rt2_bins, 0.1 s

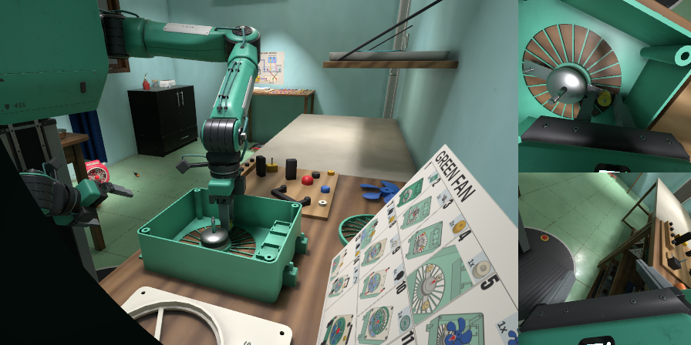R 268 -4 792, -13 81 -57, 60 52 61, 110. L 574 82 792, 0 -1 -100, -36 93 -1, 33. Base. Camera 922 -406 1153, -44 82 -37, 88 47 -1

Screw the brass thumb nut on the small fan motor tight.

0 128 128 128 128 128 128 0 128 128 128 128 128 167 179 128 128 128
